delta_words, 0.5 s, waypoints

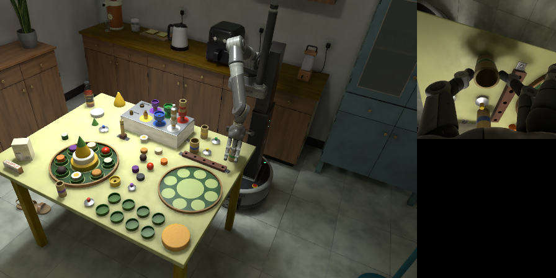R 250 1205 1503, -2 100 -6, -25 -6 -97, 52, tips 0 -39 176, 30 125 156, 0 36 179, -30 124 158. Base. Camera 2133, 5 60 80, 100 -8 0

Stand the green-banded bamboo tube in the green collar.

R left 4 up 16 away 2 tipaway 0 close 17t500510498i500485512m500486496r500486512 B500500500
